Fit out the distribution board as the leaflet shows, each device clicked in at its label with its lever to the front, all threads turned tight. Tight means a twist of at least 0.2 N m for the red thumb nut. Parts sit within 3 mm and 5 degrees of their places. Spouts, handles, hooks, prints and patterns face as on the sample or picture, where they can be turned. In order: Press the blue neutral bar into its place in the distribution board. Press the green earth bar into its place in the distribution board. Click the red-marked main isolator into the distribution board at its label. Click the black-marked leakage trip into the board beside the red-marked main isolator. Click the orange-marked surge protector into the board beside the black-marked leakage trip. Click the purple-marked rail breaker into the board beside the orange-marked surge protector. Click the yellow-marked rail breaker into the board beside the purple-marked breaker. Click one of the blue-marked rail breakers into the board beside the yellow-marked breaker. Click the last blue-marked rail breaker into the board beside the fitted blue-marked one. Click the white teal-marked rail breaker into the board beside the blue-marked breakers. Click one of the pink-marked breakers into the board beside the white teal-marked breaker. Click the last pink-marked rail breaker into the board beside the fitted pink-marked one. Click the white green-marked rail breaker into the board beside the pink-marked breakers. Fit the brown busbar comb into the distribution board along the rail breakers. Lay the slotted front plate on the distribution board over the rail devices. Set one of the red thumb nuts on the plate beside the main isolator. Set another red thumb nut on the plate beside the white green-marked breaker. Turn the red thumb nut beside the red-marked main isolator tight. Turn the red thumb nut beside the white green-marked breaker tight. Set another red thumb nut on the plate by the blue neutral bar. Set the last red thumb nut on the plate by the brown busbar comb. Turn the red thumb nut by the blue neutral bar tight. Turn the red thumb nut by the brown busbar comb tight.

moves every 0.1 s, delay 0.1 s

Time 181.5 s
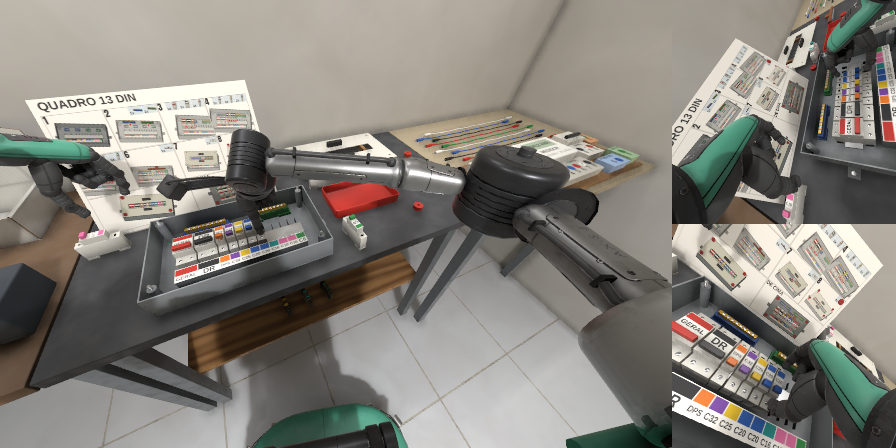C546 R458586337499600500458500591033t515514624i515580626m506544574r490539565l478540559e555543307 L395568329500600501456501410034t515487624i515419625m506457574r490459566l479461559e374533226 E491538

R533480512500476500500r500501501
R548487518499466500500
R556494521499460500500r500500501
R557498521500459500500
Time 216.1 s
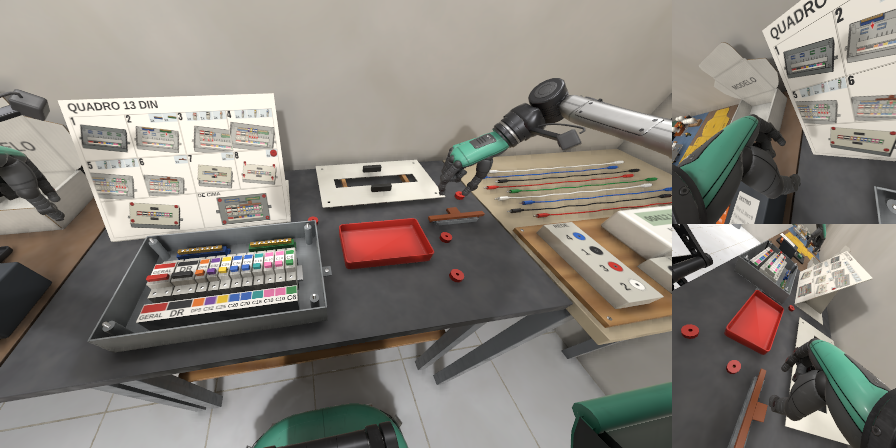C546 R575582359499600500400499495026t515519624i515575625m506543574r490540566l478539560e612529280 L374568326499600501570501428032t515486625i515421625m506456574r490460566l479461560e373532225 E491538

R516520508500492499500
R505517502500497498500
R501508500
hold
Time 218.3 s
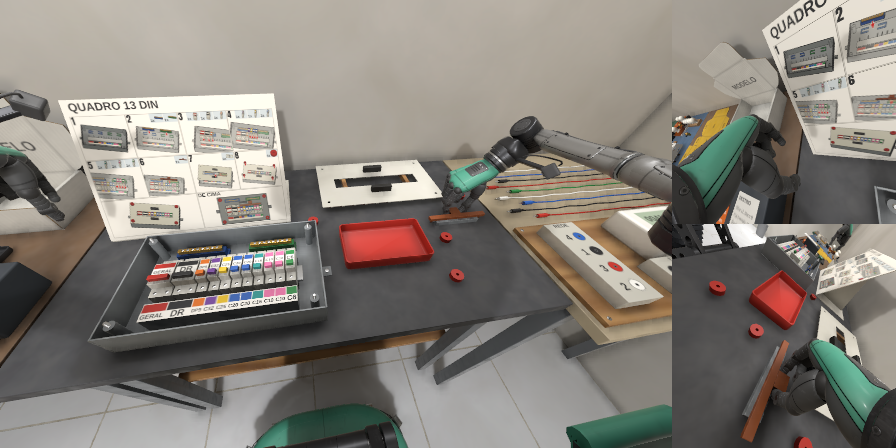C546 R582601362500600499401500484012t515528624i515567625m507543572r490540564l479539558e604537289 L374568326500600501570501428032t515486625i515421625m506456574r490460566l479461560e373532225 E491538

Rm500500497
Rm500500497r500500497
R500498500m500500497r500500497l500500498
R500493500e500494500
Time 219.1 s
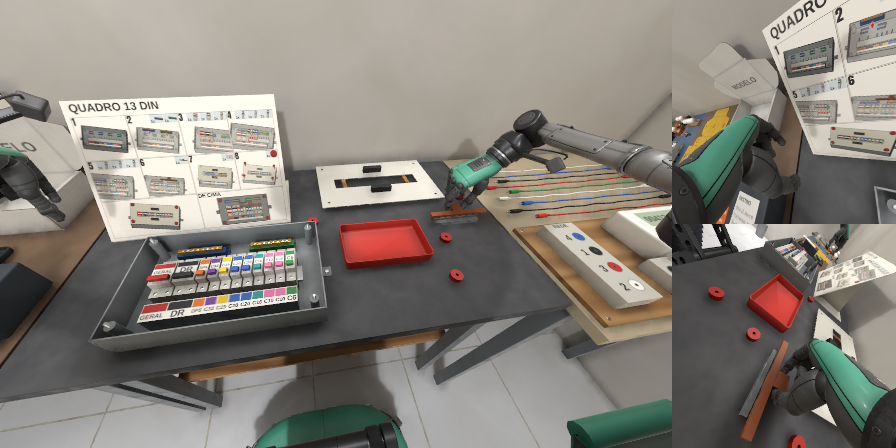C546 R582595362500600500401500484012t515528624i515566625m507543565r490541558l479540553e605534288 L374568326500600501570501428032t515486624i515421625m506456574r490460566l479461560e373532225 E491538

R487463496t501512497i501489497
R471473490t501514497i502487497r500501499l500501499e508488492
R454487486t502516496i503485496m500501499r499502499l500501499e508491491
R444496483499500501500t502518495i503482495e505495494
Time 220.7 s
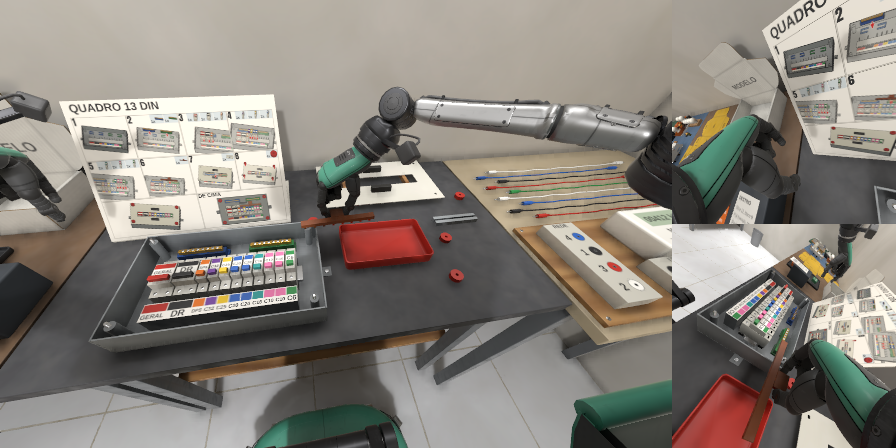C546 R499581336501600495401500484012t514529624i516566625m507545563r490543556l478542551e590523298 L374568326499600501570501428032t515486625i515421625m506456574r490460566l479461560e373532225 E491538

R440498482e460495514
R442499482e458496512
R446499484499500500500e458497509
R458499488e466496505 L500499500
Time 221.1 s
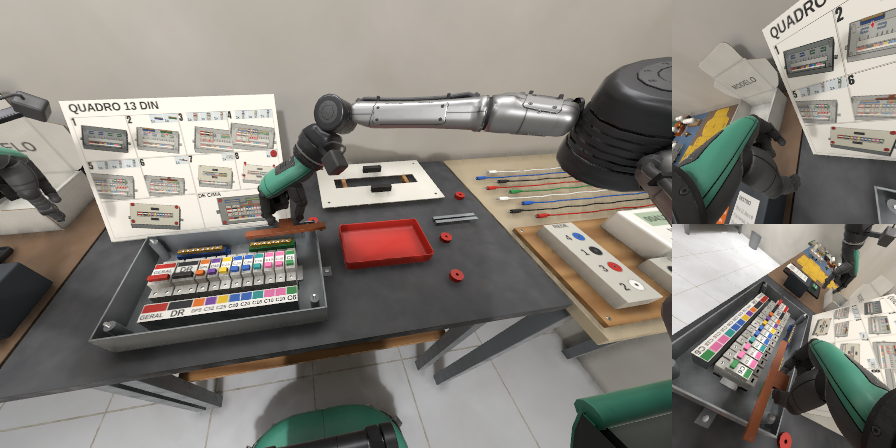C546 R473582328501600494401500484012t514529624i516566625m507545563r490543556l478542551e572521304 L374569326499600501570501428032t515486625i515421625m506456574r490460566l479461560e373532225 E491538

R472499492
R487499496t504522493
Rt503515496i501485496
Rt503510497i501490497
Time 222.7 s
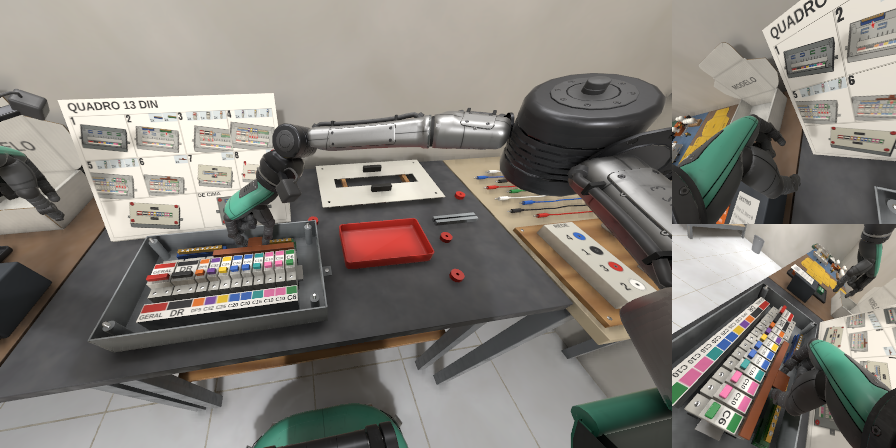C546 R460591322500600492402499481013t516528624i515566625m507545563r490543556l478542551e561526307 L374568326500600501570501428032t515486625i515421625m506456574r490460566l479461560e373532225 E491538

R500504500
hold
hold
hold
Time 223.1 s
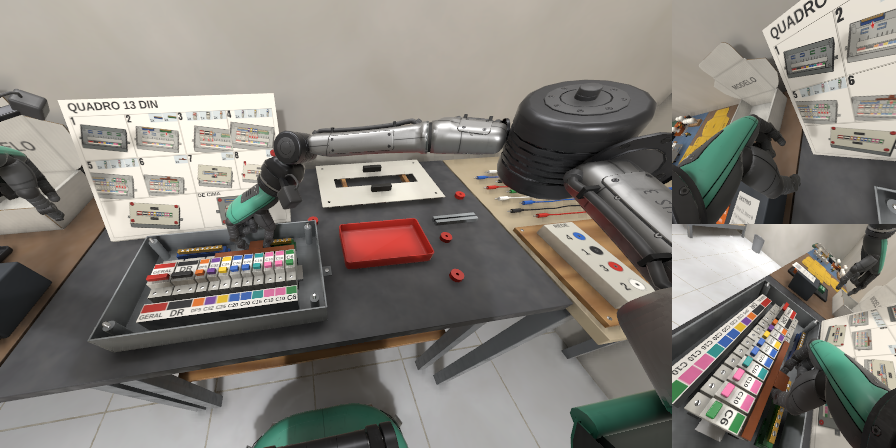C546 R460592322500600492402499481013t515528625i515566625m507545563r490543556l478542551e561526307 L374568326500600501570501428032t515486625i515421625m506456574r490460566l479461560e373532225 E491538

hold
Rt500505499i501495499
Rt500499500i500499500
R500499500i500501500
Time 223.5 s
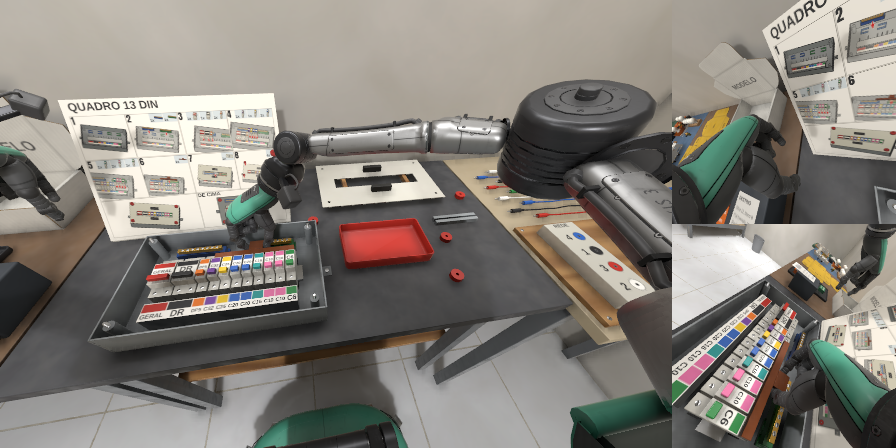C546 R460592322500600492402499481013t515528625i515567625m507545563r490543556l478542551e561526307 L374568326500600501570501428032t515486624i515421625m506456574r490460566l479461560e373532225 E491538

Rt500498500i500502500
Rt500498500i500502500
Rt500497500i500503500
Rt500494500i500505500m500499504r500498504l500499503
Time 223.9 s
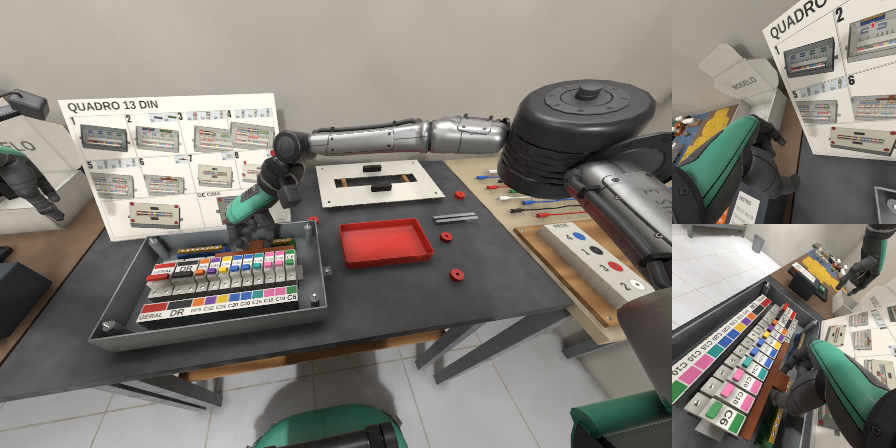C546 R460592322500600492402499481016t515526625i515569625m507545563r490543556l478542551e561526307 L374568326500600501570501428032t515486624i515421625m506456574r490460566l479461560e373532225 E491538

Ri500504500m500499506r500499503
Ri500502500r500498507l501498506
Rm499500506r500500504l501499503
Rm499500506r500500504l500500503
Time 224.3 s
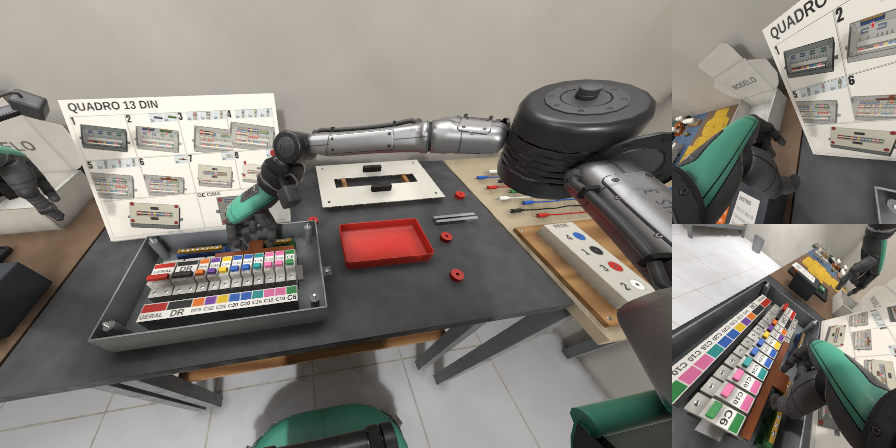C546 R460592322500600492402499481023t515520625i515573626m507544568r490541561l478540555e561526307 L374568326500600501570501428032t515486625i515421625m506456574r490460566l479461560e373532225 E491538

Rr500500502l500500502
Rm500500502r500500502
Rm500500501r500500502
Rl501500501
R500499500r500499501
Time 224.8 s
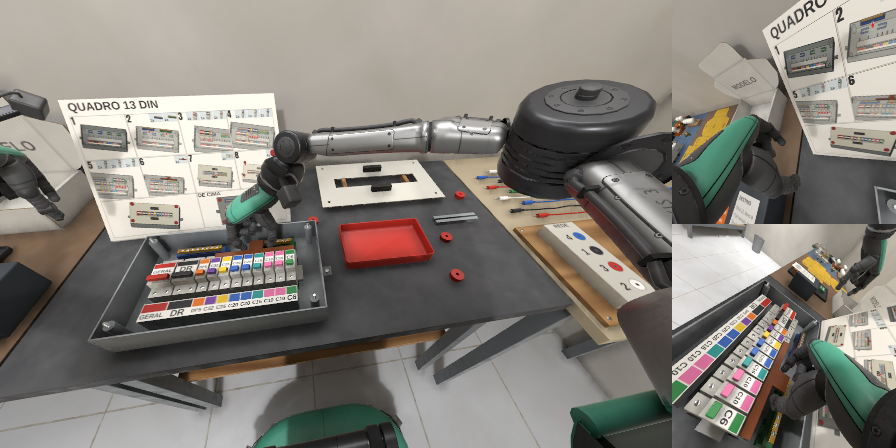C546 R460592322500600492402499481024t515520625i515573626m506544574r490541565l478540558e561526307 L374568326500600501570501428032t515486624i515421625m506456574r490460566l479461560e373532225 E491538

R500494499
R500487499r500499501l500499501e500491499
R501478500e502487498
R501470500e501485498
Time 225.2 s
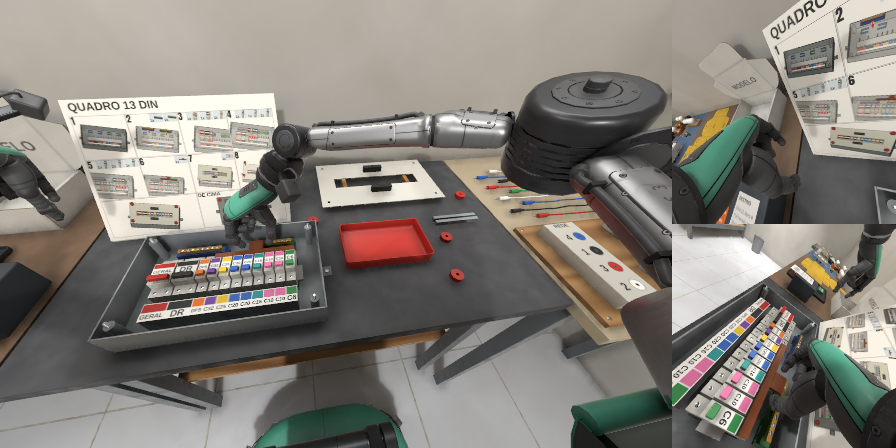C546 R460589322500600492402499481024t515520625i515573626m506544574r490540566l478539559e561525306 L374568326500600501570501428032t515486625i515421625m506456574r490460566l479461560e373532225 E491538

R500469500e501487498
R500476499e502491498
R500485500e499493499
R500493500
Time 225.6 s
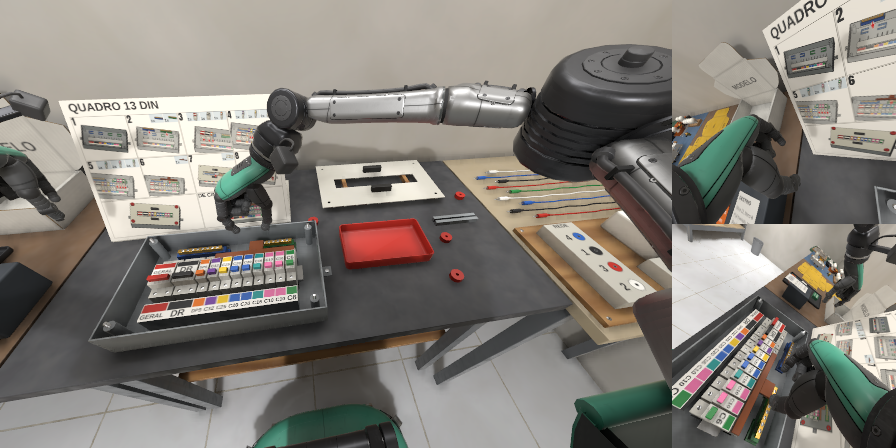C546 R461577322500600492402499481024t515520625i515573626m506544574r490540566l478539560e562520306 L374568326500600501570501428032t515486625i515421625m506456574r490460566l479461560e374532225 E491538

hold
hold
hold
Rt500499500i500503500m500500501
Rt500486501i500518499m500503510r500500504l501500501
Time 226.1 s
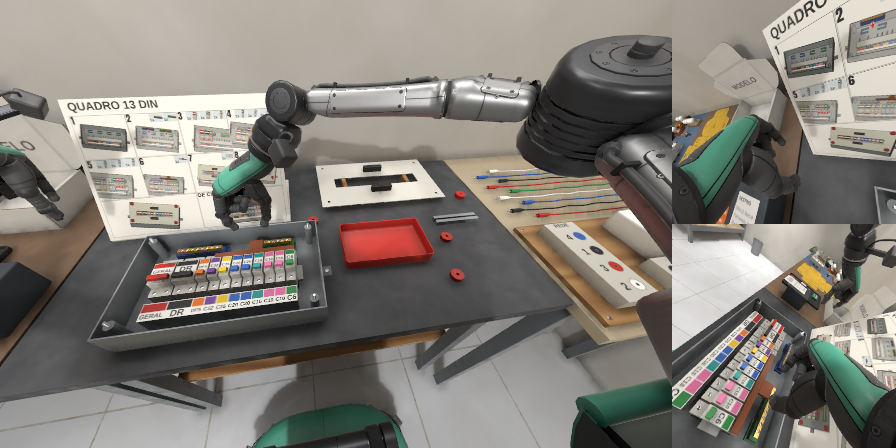C546 R461576322500600492402499481024t515520625i515573626m506544574r490540566l478539560e562518305 L374568326500600501570501428032t515486625i515421625m506456574r490460566l479461560e373532225 E491538

Rt498466497i501534494m498527535r499509529l501500515
Rt499453487i505548484m498565539r496545548l497521541
Rt499458482i506535485m498579522r498582535l491560540
Rt499475484i505524487m500558502r499576513l490584509
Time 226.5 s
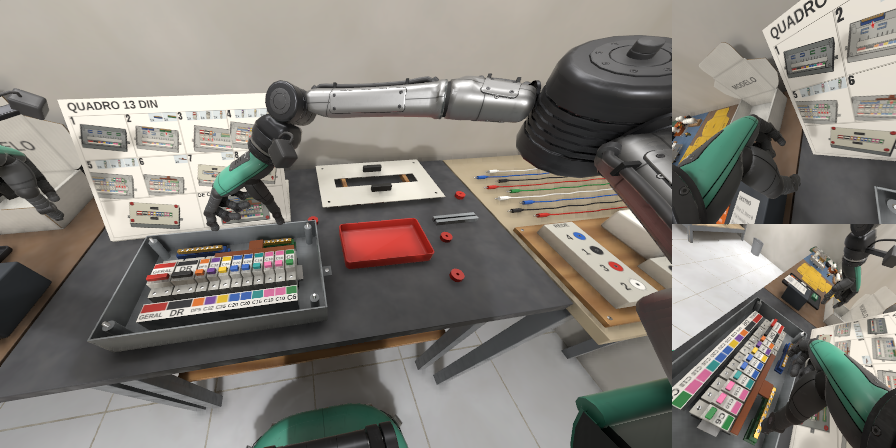C546 R461576322500600492402499481096t514481620i518615617m504584615r489562607l478545590e562518305 L374568326500600501570501428032t515486625i515421625m506456574r490460566l479461560e373532225 E491538

Rt501489490m500528493r500549491l492564488
Rm500511495r500519491l499528483
Rr500508495l501509490
R504500503500502500500t501505505i500493505m500496505r500496505l503497503
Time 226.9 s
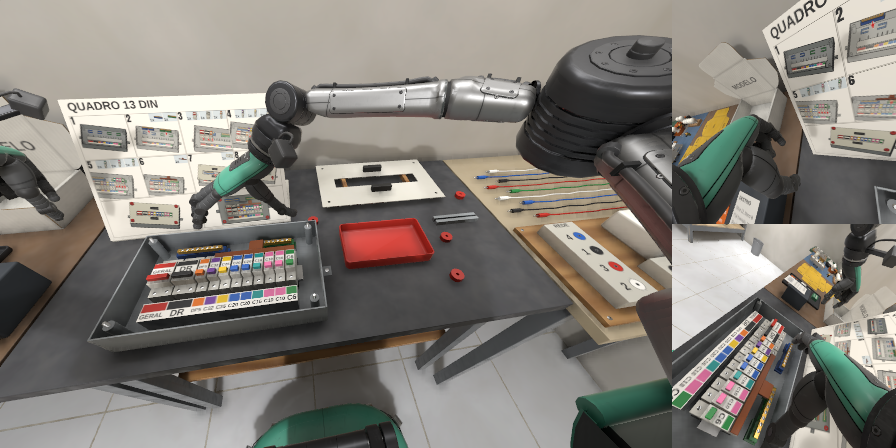C546 R461576322500600492402499481096t515464606i521630607m504628609r487628606l469620589e562518305 L374568326500600501570501428032t515486625i515421625m506456574r490460566l479461560e373532225 E491538

R512500509500506500500t500512509m500489509r500490509l502498502
R524500518500513500500i500493505r500493506
R536501528501520500500t500503502i500495504m500495504r500494504l501496504e533492492
R544501533501524500500i500496503m500498501e536489489
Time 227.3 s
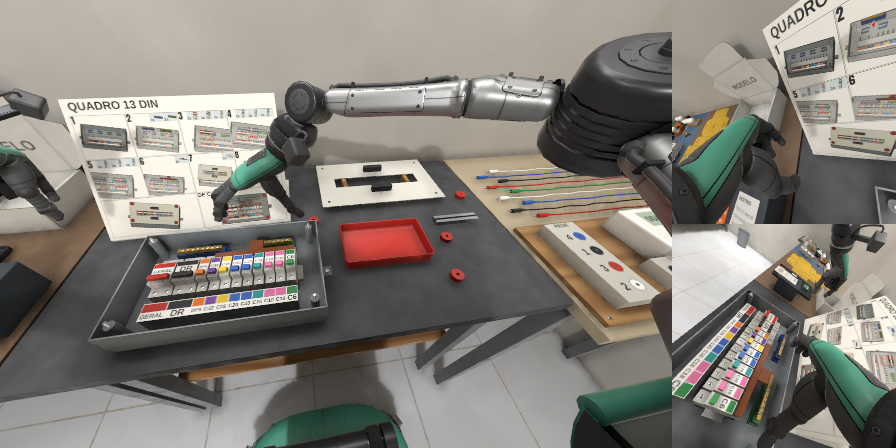C546 R468577328499600493400499495096t515474614i521623613m504619617r487621613l471619590e567518304 L374568326500600501570501428032t515486625i515421625m506456574r490460566l479461560e374532225 E491538

R547501536501525500500t500498499i500496503r500498501e535489487
R548502537501526500500l500499501e531490486
R548502537501526500500t500501501e528489485
R548503537500526499500t500501501e521490487
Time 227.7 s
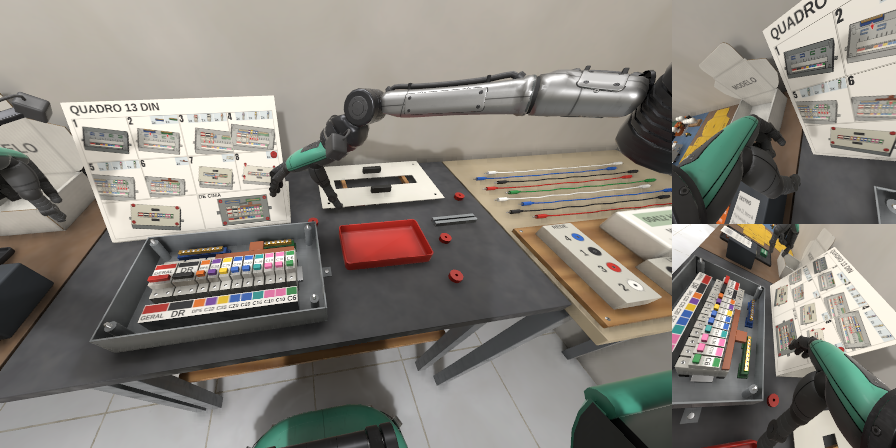C546 R490578346496600495407499537096t515473614i521618616m504618617r488619614l472616594e585513298 L374569326500600501570501428032t515486625i515421625m506456574r490460566l479461560e373532225 E491538

R547500537501526499500t500501501
R548502536501526499500t500502501e517496489
R548501536501526499500t500502501i500498501m500499501e515502492
R546501539500527499500i500500501m500500501e512509496
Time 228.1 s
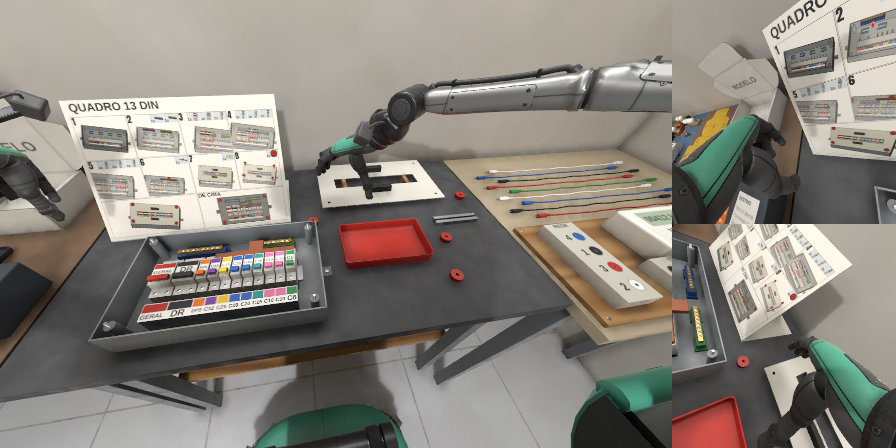C546 R508579360496600497425499566096t515475615i521618616m504618617r488619614l472616594e591510294 L374568326500600501570501428032t515486625i515421625m506456574r490460566l479461560e373532225 E491538

R543501542501527498500t500505503i500498501m500499501e504509501
R538502546501527498500t500499500i500501500m500501500e495508506
R531502551501527497500t500499500e482504512
R524503551501525497500e474503515
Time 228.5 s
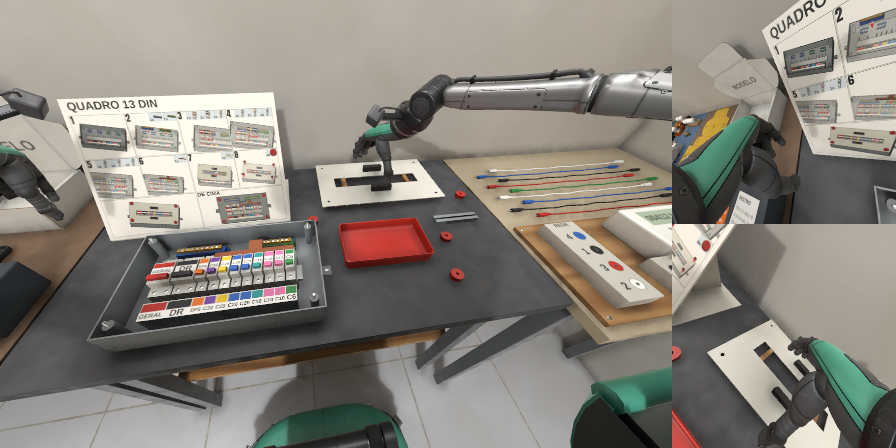C546 R526579379496600499457500590096t515477617i521617617m504618618r487619614l472616594e593513293 L374568326499600501570501428032t515486625i515421625m506456574r490460566l479461560e373532225 E491538

R518508545501521497500e469505518
R512516532500515498500e474512515
R505518517501508499500e488516509
R501515506e497513504
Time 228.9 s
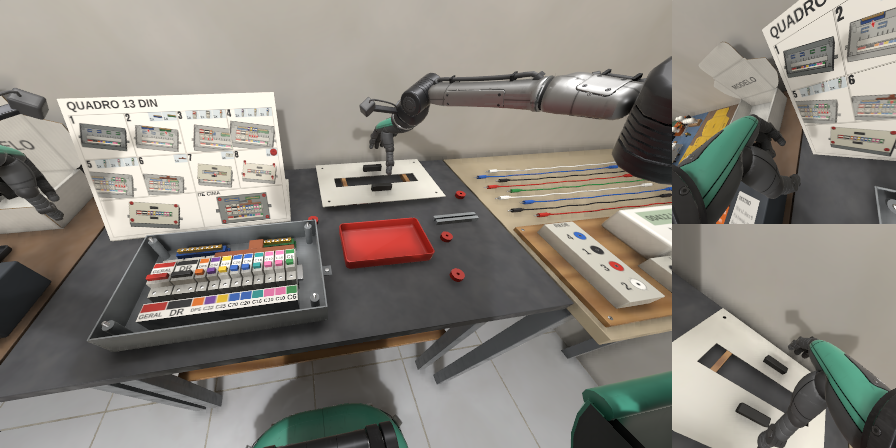C546 R533585396499600499484501599096t515476616i521618617m504619618r487619614l472616594e582519300 L374568326500600501570501428032t515486624i515421625m506456574r490460566l479461560e374532225 E491538

R500508501
hold
hold
R499500499
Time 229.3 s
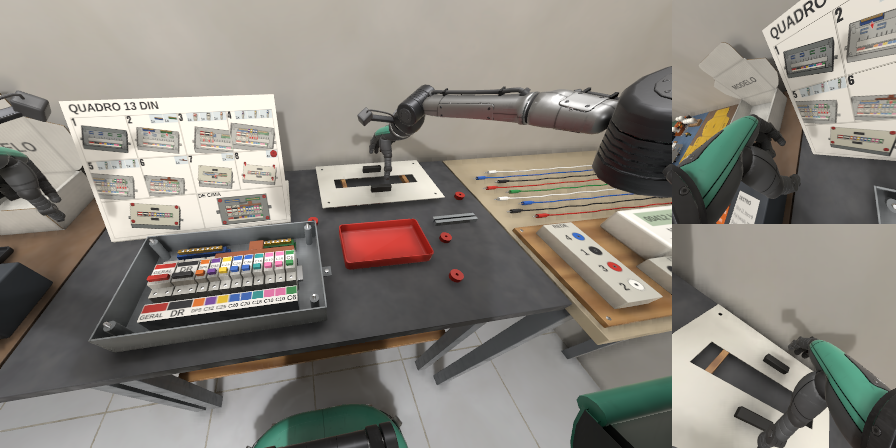C546 R533587397499600500484500599096t515476616i521618617m504619618r487619614l472616594e582521301 L374568326500600501570501428032t515486625i515421625m506456574r490460566l479461560e373532225 E491538

hold
hold
hold
R499507500499500499500
R499514499
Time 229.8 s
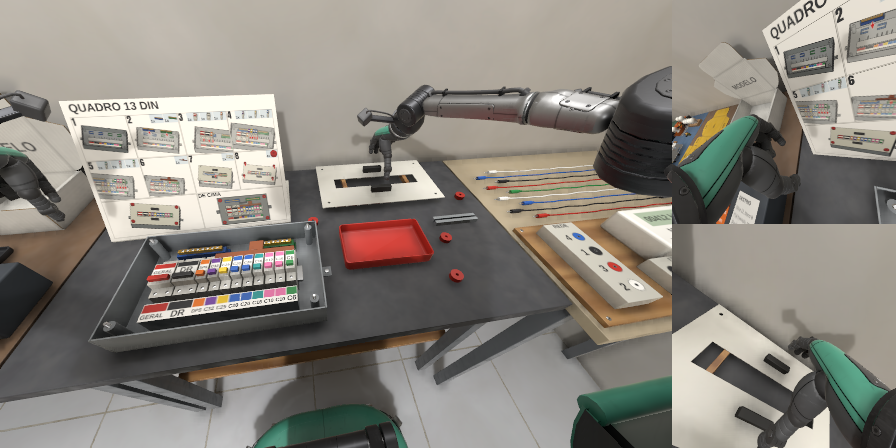C546 R533587396499600500484500599096t515476616i521618617m504619618r487619614l472616594e582521301 L374568326500600501570501428032t515486625i515421625m506456574r490460566l479461560e373532225 E491538

R499519498
R499520498
R499519499
R500514500t500501501i500496503m500496502r500498502l500497502
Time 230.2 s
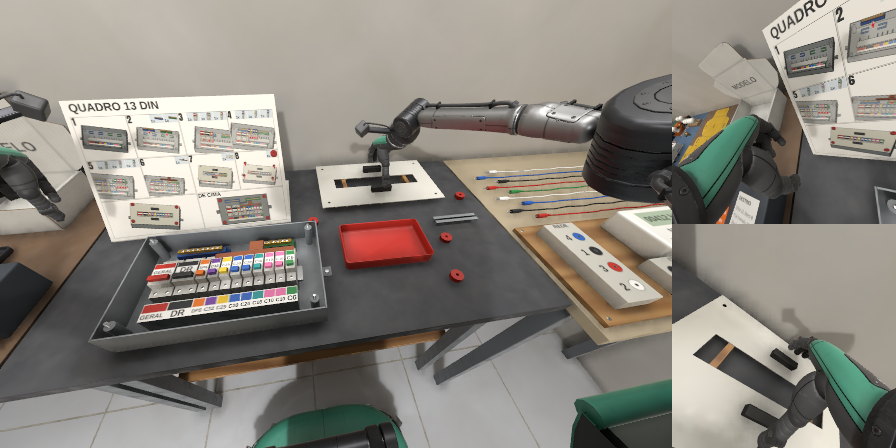C546 R533595396500600499484501599096t515476616i521618617m504619618r487619614l472616594e581524302 L374568326500600501570501428032t515486625i515421625m506456574r490460566l479461560e373532225 E491538

R500508500t500509505i500490506m500491506r500492505l500492506
R500502500t500512507i500486508m500487507r500489507l500489508
Ri500496502m500489505r500488506l500492506
Rt500500499i500495502m500499500r500495503l500495504
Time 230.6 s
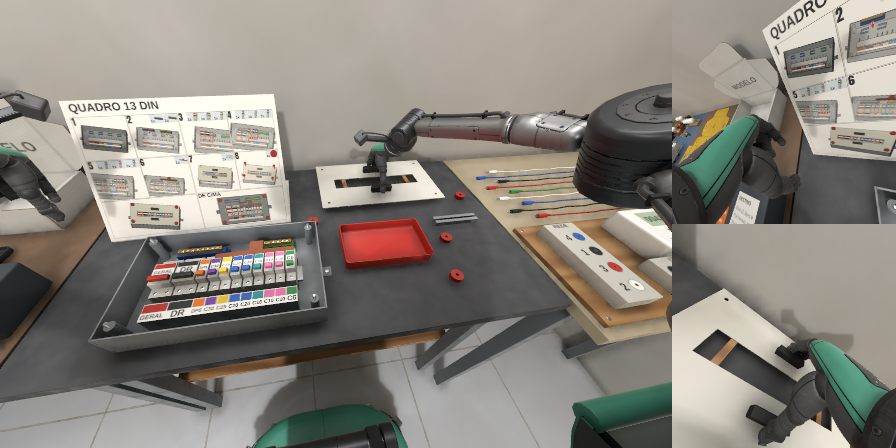C546 R533599396500600499484501599096t515480619i521613621m504612623r488612618l472609599e580526303 L374568326500600501570501428032t515486625i515421625m506456574r490460566l479461560e373532225 E491538

Rt500510502i500491503m500499499r500499500
Rt500521505i500486505m500496500r500499500
Rt500529506i499483505m500493501r500497501
Rt500526505i499481505m500492501r500496501
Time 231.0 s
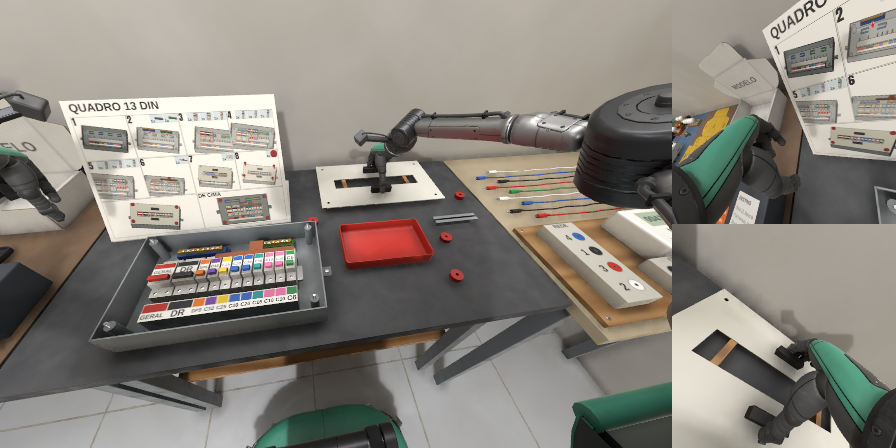C546 R533599396500600500484500599096t515481619i521612621m504611623r487611620l472603603e580526303 L374568326500600501570501428032t515486624i515421625m506456574r490460566l479461560e373532225 E491538

Rt499524504m500491501
Ri500479506r501495502
Rt498522504r501495501
hold
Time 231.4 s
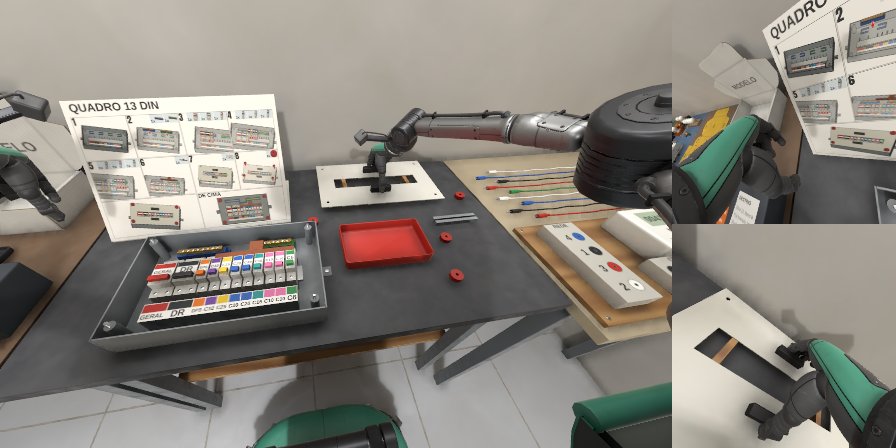C546 R533599396500600499484501599096t517484621i521613621m504612623r487612619l472603603e580526303 L374568326500600501570501428032t515486625i515421625m506456574r490460566l479461560e373532225 E491538

R500500500
R500495500t496522504m501490502r500496501
R500486500
R500471500e503485497
R500461498501499500500e505481495
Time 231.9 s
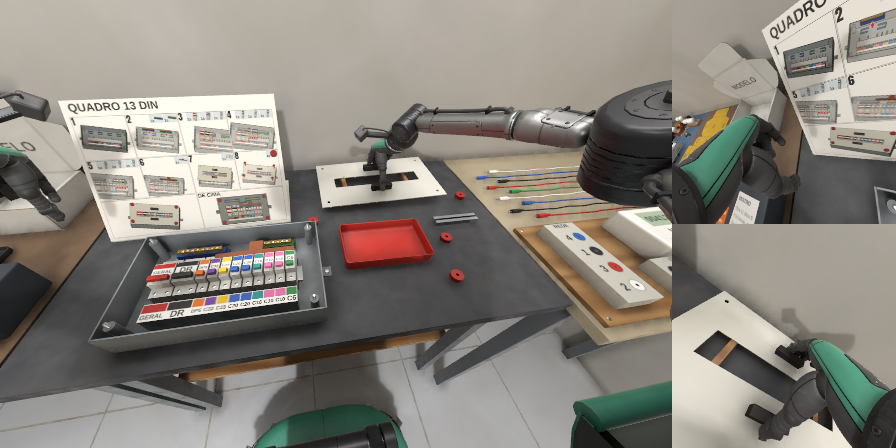C546 R533593395500600499484501599096t515483621i522613621m504612623r488612619l472603603e581523301 L374568326500600501570501428032t515486625i515421625m506456574r490460566l479461560e373532225 E491538

R498460487501496500500e513481492
R496466474500493500500e523481486
R496480461500489500500e530486481
R495492452500486500500e534491478
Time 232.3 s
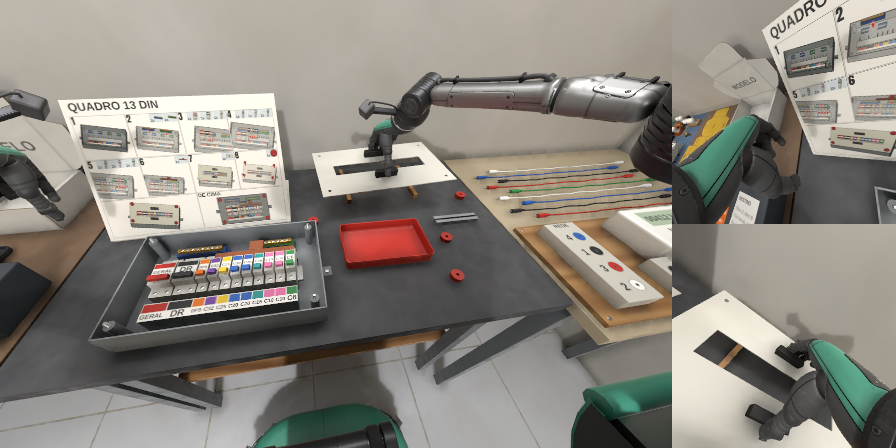C546 R532580388500600500477500597096t515483621i522613621m504612623r488612619l472603603e586517298 L374568326500600501570501428032t515486624i515421625m506456574r490460566l479461560e374532225 E491538

R494499447499485500500e534497477
R492499446499485500500e531499477
R490500446499486500500e525501480
R486500448499488500500e520500482
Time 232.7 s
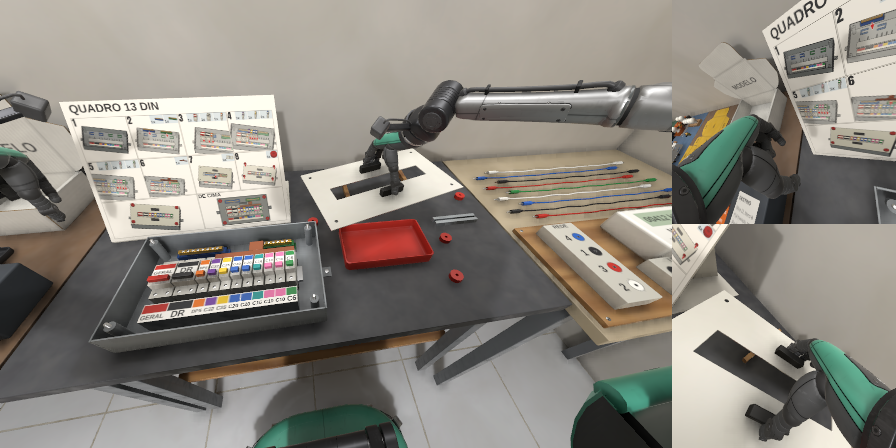C546 R528580364500600500455500589096t515483621i522613621m504612623r488612619l472603603e603515287 L374569326500600501570501428032t515486625i515421625m506456574r490460566l479461560e373532225 E491538

R480500451499490500500e512499488
R474500453499493500500e505498494
R468498457e497494501
R464499461e488491508
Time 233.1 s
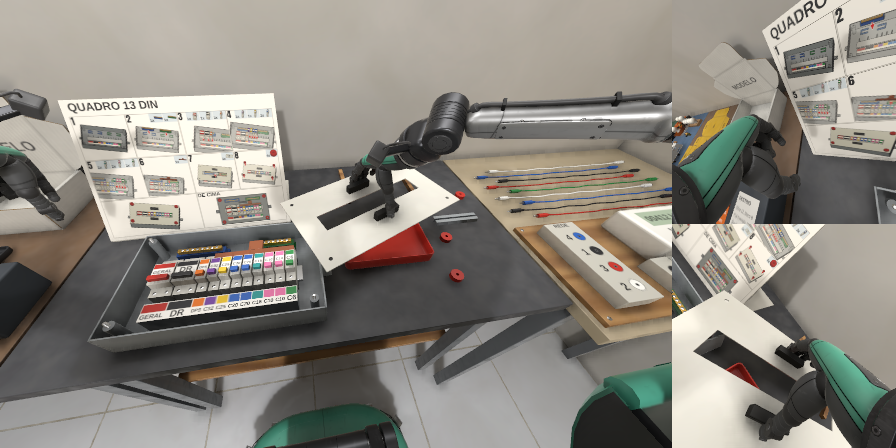C546 R520580345501600500446500584096t515483621i522613621m504612623r488612619l472603603e606514283 L374568326500600501570501428032t515486624i515421625m506456574r490460566l479461560e373532225 E491538

R459498467499503501500e477487515
R456500472499506500500e468485520
R453499475499508500500t498521504i499479506m500489502r501496501e459485523
R452499477499509500500e454488523
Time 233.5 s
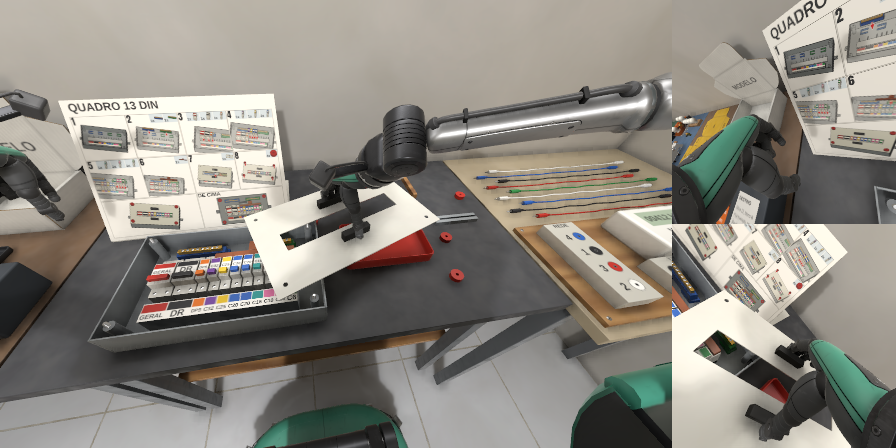C546 R502580332501600499451501587096t515483621i522613621m504612623r488612619l472603603e597509289 L374568326499600501570501428032t515486625i515421625m506456574r490460566l479461560e373532225 E491538

R451498478500509501500e450488520
R452499478500509501500e446489516
R452498478500509500500
R452498478500509500500
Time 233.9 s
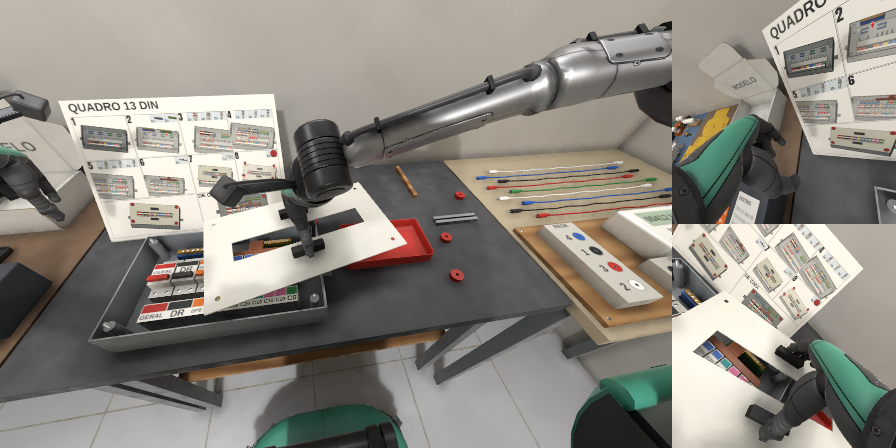C546 R482580322500600499463501593096t515483620i522612621m504611623r488612619l472603603e576503298 L374568326499600501570501428032t515486625i515421625m506456574r490460566l479461560e373532225 E491538

R452498478500509501500
R453499478500509501500e443499500
R454499479500509500500e444499495
R458499480500508500500
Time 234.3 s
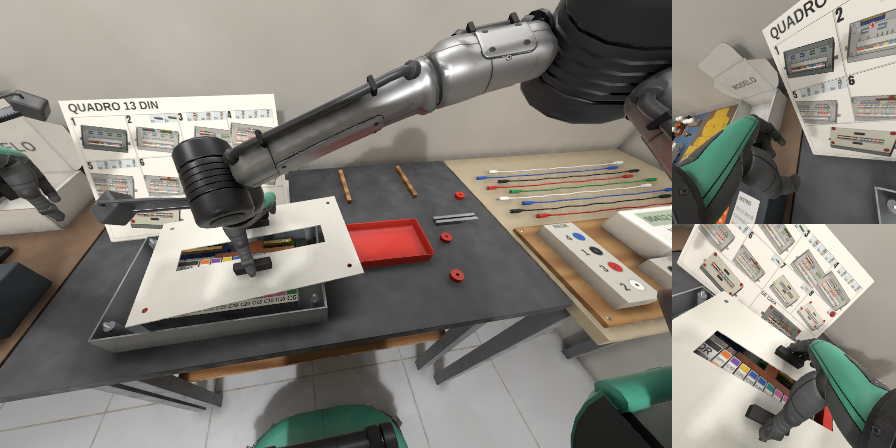C546 R459580312500600499478501598096t515483620i522612621m504611623r488612619l472603603e545503299 L374568326499600501570501428032t515486625i515421625m506456574r490460566l479461560e373532225 E491538

R471505486500505500500e466513498
R484509493501503501500e481519503
R495507498e494514504
hold
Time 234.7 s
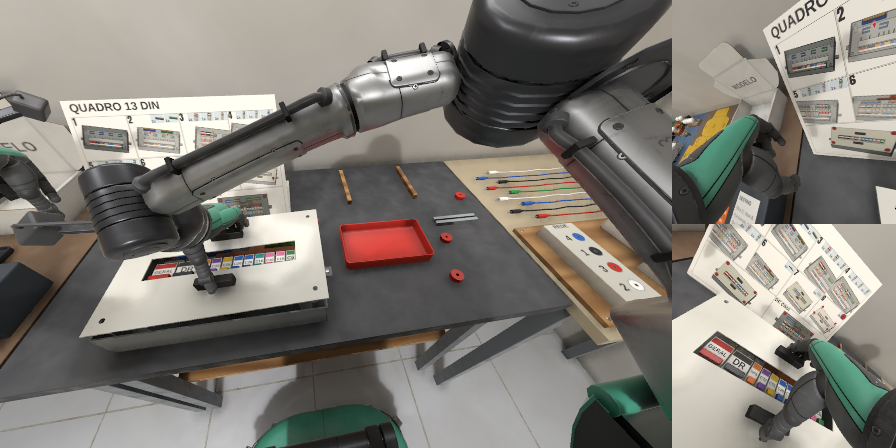C546 R450583308500600499484501599096t515483620i522612621m504611623r488612619l472603603e536508299 L374569326500600501570501428032t515486624i515421625m506456574r490460566l479461560e374532225 E491538

Rt499521504r500496501
hold
hold
hold
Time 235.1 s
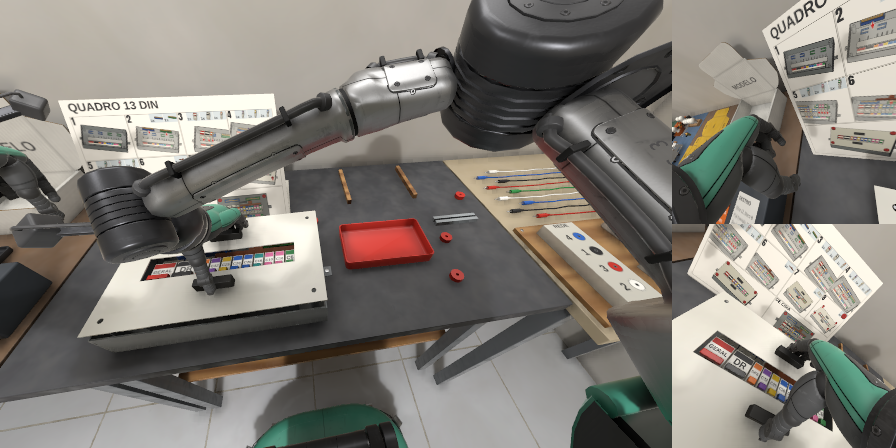C546 R450582308499600499484501599096t515483620i522612621m504611623r488611619l472603603e535509300 L374568326500600501570501428032t515486625i515421625m506456574r490460566l479461560e374532225 E491538

hold
R501499500500500499500
R501500500
R500504499499500501500
R501508499499500503500e505512506
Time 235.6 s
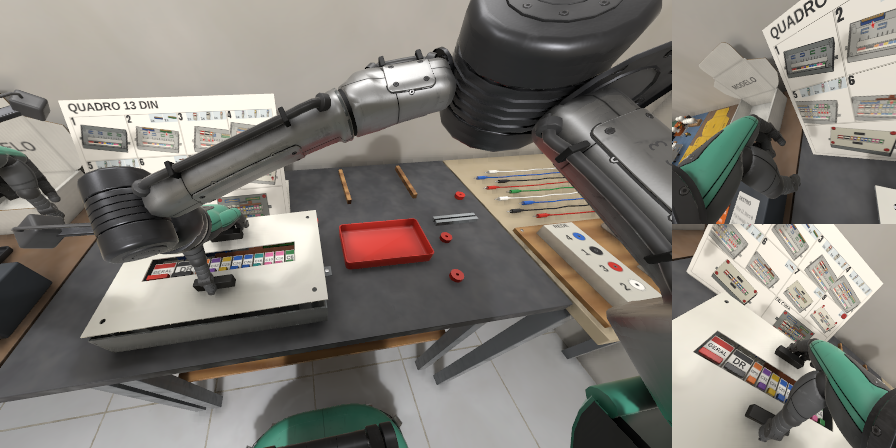C546 R450583308500600499484501599096t515483621i522612621m504611623r488611619l472603603e535509300 L374568326500600501570501428032t515486625i515421625m506456574r490460566l479461560e374532225 E491538

R501509500e504514506
R501508500e502512504
R500508500
R500506500
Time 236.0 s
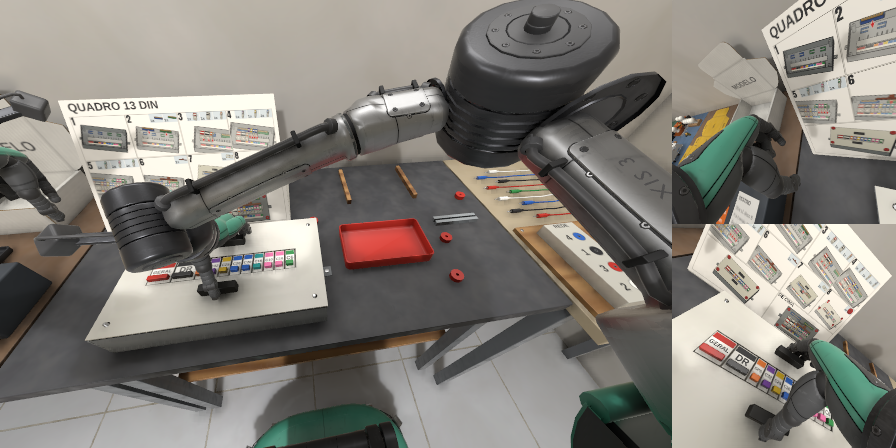C546 R450588308498600498484501599096t515483621i521612621m504611623r488611619l472603603e536515302 L374569326500600501570501428032t515486625i515421625m506456574r490460566l479461560e374532225 E491538

Rt498520504
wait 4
R500502499t499510503i499490504m500495501r500498501
Rt500501500i500500501m500501500r500501500l500501500
Rt500499499i500501499m500501499r500501499
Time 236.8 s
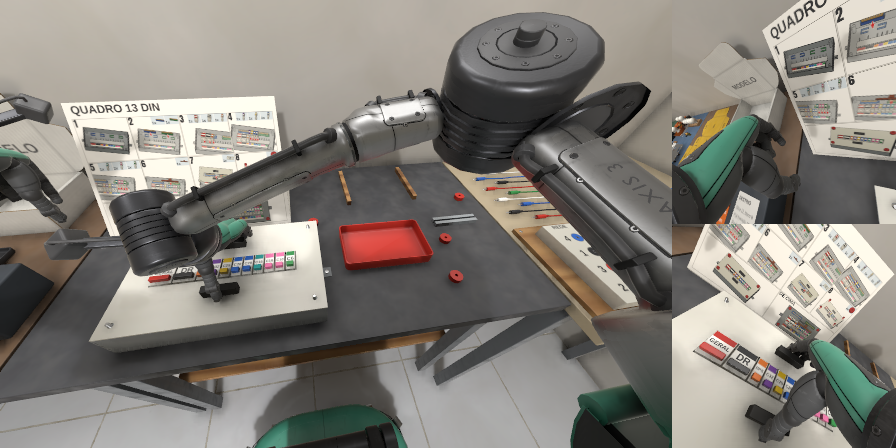C546 R450589308497600498484501599096t515481620i521614621m504612623r488612619l472603603e536516302 L374569326500600501570501428032t515486624i515421625m506456574r490460566l479461560e373532225 E491538

Rt500499499i500501499m500502499r500502499l500501499
Rt500498499i500501499m500502499r500502498l500502499
Rt500498498i500502498m500503498r500503498l500503498
Rt498496497i500504497m500504497r500504497l500508494
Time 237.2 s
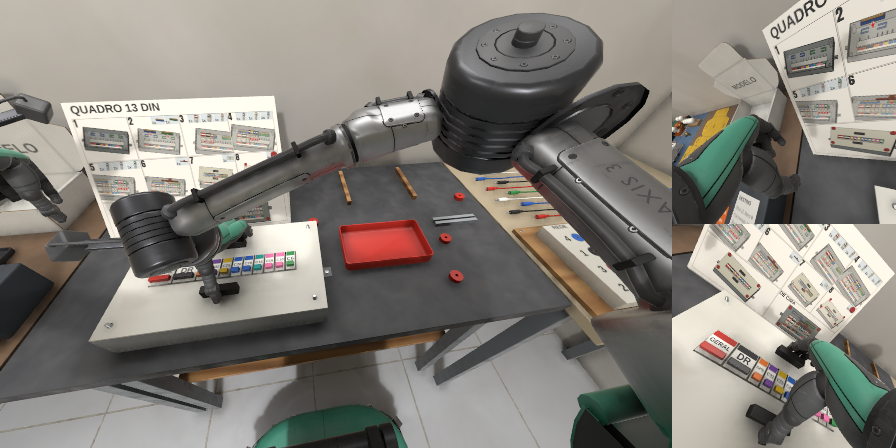C546 R450589308498600498484501599096t515479619i521616619m504614622r488614617l472605602e536516302 L374569326500600501570501428032t515486625i515421625m506456574r490460566l479461560e374532225 E491538

Rt500497498i500502498r500503498l500509493
Rr500502499
Rt501500500i500499500
hold
